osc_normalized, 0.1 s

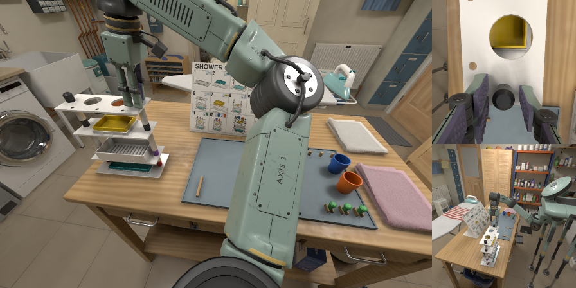R 616 277 285, -1 15 -99, 100 3 0, 32. Base. Head 8 42. Camera 238 12 493, 73 10 -68, 14 -99 0

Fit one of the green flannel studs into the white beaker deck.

[0.001, -0.006, 0.031, 0.000, 0.000, 0.000, 0.46, 0.000, 0.000, 0.000, 0.000, 0.000]
